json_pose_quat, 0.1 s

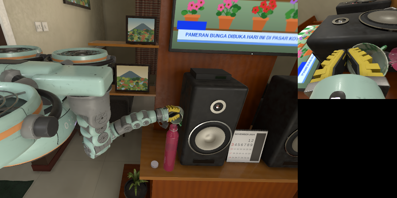R 607 258 419, 96 27 6, 8 -6 -99, 0. Camera 433 -477 844, 2 90 -43, 100 -1 4
{"arm": {"position": [0.607, 0.258, 0.419], "rotation": [0.564, -0.563, 0.390, -0.462], "gripper": 0.000}}

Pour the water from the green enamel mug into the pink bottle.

{"arm": {"position": [0.605, 0.251, 0.419], "rotation": [0.588, -0.534, 0.405, -0.454]}}
